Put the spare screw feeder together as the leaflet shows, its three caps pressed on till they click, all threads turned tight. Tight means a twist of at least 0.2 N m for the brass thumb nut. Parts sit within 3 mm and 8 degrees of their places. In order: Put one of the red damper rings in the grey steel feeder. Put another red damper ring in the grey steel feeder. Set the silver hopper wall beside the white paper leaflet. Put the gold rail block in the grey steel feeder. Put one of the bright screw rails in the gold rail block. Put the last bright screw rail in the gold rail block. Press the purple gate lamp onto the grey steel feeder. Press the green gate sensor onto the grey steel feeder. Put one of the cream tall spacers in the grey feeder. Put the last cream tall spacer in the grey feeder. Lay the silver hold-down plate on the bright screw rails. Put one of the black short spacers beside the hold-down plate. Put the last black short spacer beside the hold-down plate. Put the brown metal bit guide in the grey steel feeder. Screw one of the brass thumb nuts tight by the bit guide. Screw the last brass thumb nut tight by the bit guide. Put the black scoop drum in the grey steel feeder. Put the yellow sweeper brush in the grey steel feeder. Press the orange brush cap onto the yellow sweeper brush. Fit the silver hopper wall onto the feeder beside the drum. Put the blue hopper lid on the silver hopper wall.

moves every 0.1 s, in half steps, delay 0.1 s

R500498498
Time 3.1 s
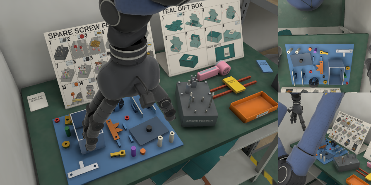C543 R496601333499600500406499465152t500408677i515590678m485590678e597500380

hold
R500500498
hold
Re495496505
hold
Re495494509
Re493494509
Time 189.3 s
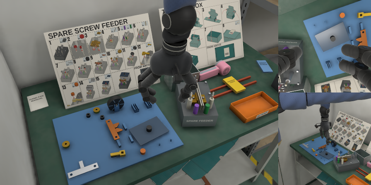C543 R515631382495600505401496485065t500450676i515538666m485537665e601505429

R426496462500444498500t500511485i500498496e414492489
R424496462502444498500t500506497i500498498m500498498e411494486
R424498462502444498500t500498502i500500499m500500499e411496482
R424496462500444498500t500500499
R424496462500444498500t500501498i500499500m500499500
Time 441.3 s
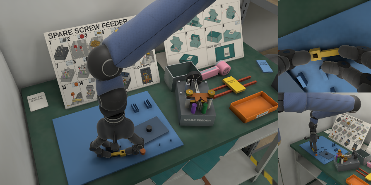C543 R482679367500600501400500502030t500466659i515532660m485505658e564542416

R500484498
R500468498i500495499
R499452496e503470510
R502438498500496500500e504458512
R504424499500480500500e506448513
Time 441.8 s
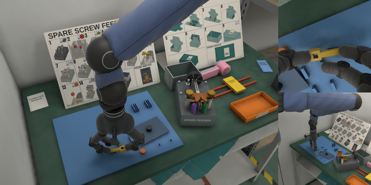C543 R483669367499600501400499501030t500466659i515532660m485505658e565536418

R506420501500462500500e510442515
R509424505500450498500
R513432510500446498500
R516438514500444498500
R521440517500442498500e524446513
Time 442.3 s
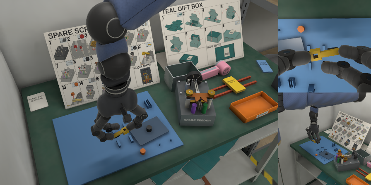C543 R486649369499600501410500456030t500466659i515532660m485505658e569520422

R527446523500442500500e536446515
R534450526500442500500e547452516
R538456529500444498500e546458514
R541464533500444498500e550466513
R545474536500442498500e560474514
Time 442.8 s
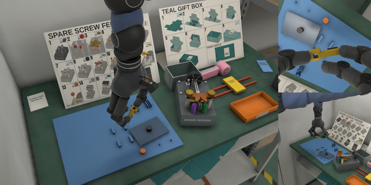C543 R496637378499600501448500415030t500466659i515532660m485505658e581507426

R546478538500442500500e558472510
R549490538500442500500
R548490540500444500500
R548494540502444498500
R548496540502442498500t500502500i500495498e557482506
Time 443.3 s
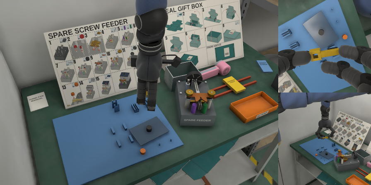C543 R509634390499600501501501400030t500466659i515532660m485505658e598501429

R548498540500442500500e561484504
R550498540500444500500e565488503
R550496540502444500500e563492502
R550496540502442500500e561490500
R548498540502442500500e558492498
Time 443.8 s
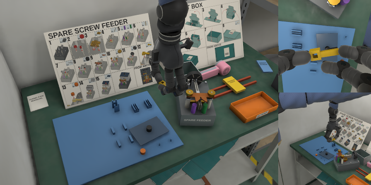C543 R523634402499600501554501416030t500466660i515531660m485505658e614497429

R548496540502442500500e562498498
R547498538500442500500e570518497
R550500540500442500500e572524494
R555502545502444500500e572512492
R559502551502448500500e569500491
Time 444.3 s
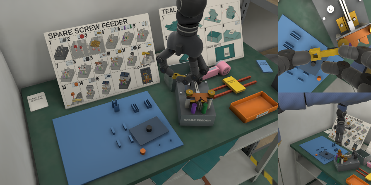C543 R537635414498600501590502457030t500466660i515531660m485505658e633499428

R562508552502464500500e577518488
R561518550502482500500e577536486
R543534535
R518542516
R504540503
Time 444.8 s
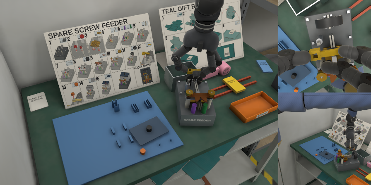C543 R550642426499600501597502474030t500465660i515531660m485505658e646505425

R499530496
R499514496
hold
hold
hold
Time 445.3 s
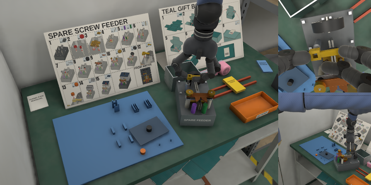C543 R550647426499600501597501474030t500465660i515531660m485505658e645507426

R497500496
R497502496500498500500
hold
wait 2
R500498498
R498498498
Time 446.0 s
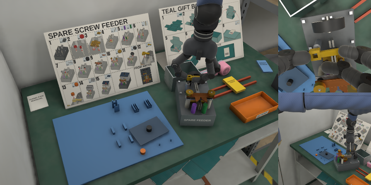C543 R550648426499600501597502475030t500465660i515531660m485505658e645508426

R498498498502500500500
R500500498
R499500496
R499500496
R499502496
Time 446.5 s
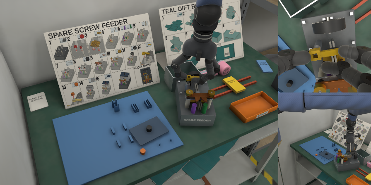C543 R550648426499600502597502475030t500465660i515531660m485505658e644508426

R500506498
hold
hold
hold
R499502496
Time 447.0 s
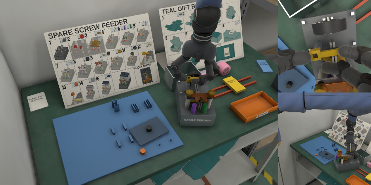C543 R550650426499600502597502475030t500466660i515531660m485505658e644509426

R499508496
R500510498
R500508498i500495497
R500506498
R500504498i500495498
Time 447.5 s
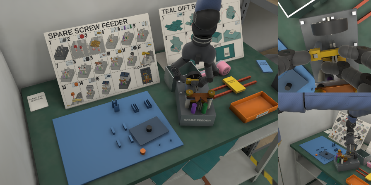C543 R550652426499600502597502475030t500466660i515531659m485505658e643510426

R500502498
R499500496
hold
hold
Rt500502499i500496499
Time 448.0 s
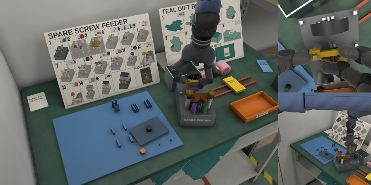C543 R550653426499600502597502475030t500466660i515531659m485505658e643510426

Rt500501500i500499500
Rt500500501i500501500m500501500
Rt500499503i500502501m500502500
Rt500497506i500503503m500504500
Rt500497507i500504505m500505500
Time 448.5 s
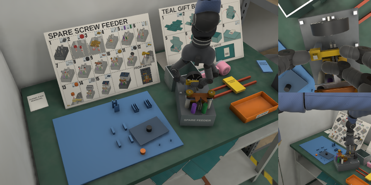C543 R550653426499600502597502475034t500464663i515534660m485507658e643510426

Rt500496505i500504506m500514501
Rt500500498i500501501m500520502
Rt500501495i500497496m500520502
Rt500503492m500515501
R500494498
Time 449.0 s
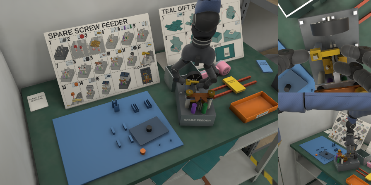C543 R550653426499600502597502475047t500463662i515534661m485530660e643510426

R500484498e500492500
R502470498e506482499
R501452496
R499440492
R487436480
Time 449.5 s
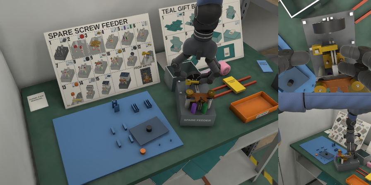C543 R550644426498600502597502475048t500464659i515534660m485534660e646506425

R471438464500500498500
R452458440499500496500
R437478422499498496500e417488515
R430488415499498494500
R430492413497498494500
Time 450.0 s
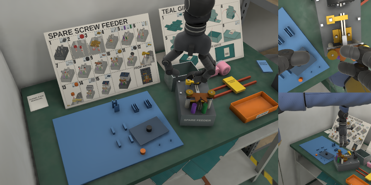C543 R536634409501600502597500475048t500464659i515534660m485534660e629501428

R434496412497498496500
R436496414497498496500e400504503
R436502414497498496500e395504500
R432510414497498496500e395514496
R434524416497498496500e396526492
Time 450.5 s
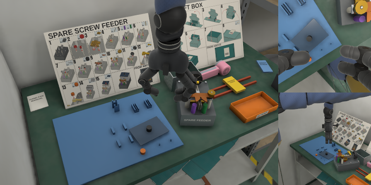C543 R517636385505600500597495477048t500464659i515534660m485534660e599503429

R439540423499498496500
R451562434499498496500
R460576445498498498500
R471582464498498500500e449558485
R483582476500498500500
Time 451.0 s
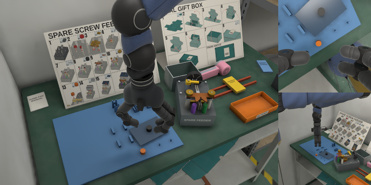C543 R504654369509600499597491479048t500464659i515534660m485534660e574516424

R492574485
R497562492
R499544496
R500530498
R500514498
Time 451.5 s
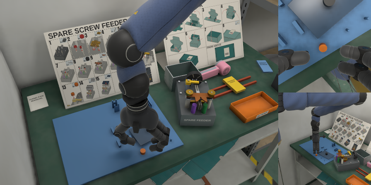C543 R503670368509600499597491480048t500464659i515534660m485534660e570528421

hold
hold
Rt500504500i500496500m500496500
R500498498t500511500i500488500m500488500
Ri500488500m500488500
Rt500508500i500493500m500493500
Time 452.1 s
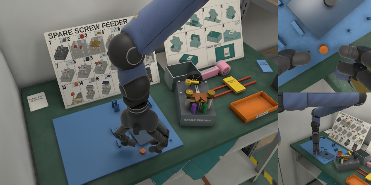C543 R503671368508600499598491480033t500471659i515527660m485527660e570528421

Rt500501499i500500499m500500499
Rt500499500i500497500m500497500
Rt500501500i500496500m500496500
Rt500504500
Rt500502500i500499500m500501500
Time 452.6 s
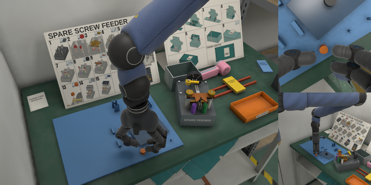C543 R503671368508600499598491480021t500476659i515520660m485520660e570528421

Rt500502499i500498499m500499500
Rt500502500i500499500
Rt500501500
Rt500502500
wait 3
R500498498
R498506498
R496514499
